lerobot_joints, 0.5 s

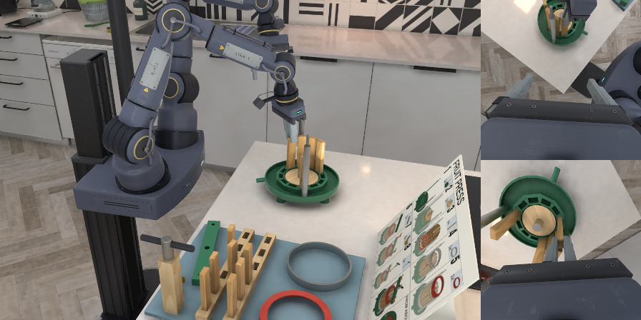R joints -65 48 -56 89 27 60 144, 483 6 149, 13 11 -99, -66 75 0, 10. L joints -12 -3 -5 102 -1 69 -56, 392 186 275, 19 -36 -91, -88 -48 1, 110. Torso joints 577. Base. Camera 643 -1271 789, -21 85 -49, 97 24 -1
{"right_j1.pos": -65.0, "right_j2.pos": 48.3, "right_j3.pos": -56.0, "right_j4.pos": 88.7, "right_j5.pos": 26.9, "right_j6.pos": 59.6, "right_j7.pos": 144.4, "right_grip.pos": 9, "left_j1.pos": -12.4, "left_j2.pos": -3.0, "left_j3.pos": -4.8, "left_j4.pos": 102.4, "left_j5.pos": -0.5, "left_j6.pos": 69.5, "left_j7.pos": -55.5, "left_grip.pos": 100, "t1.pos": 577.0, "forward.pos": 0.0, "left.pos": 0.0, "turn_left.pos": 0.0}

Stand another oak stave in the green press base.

{"right_j1.pos": -65.1, "right_j2.pos": 48.5, "right_j3.pos": -56.0, "right_j4.pos": 88.8, "right_j5.pos": 27.0, "right_j6.pos": 59.5, "right_j7.pos": 144.5, "right_grip.pos": 20, "left_j1.pos": -12.4, "left_j2.pos": -3.0, "left_j3.pos": -4.8, "left_j4.pos": 102.4, "left_j5.pos": -0.5, "left_j6.pos": 69.5, "left_j7.pos": -55.5, "left_grip.pos": 100, "t1.pos": 577.0, "forward.pos": -0.1, "left.pos": -0.1, "turn_left.pos": 0.0}
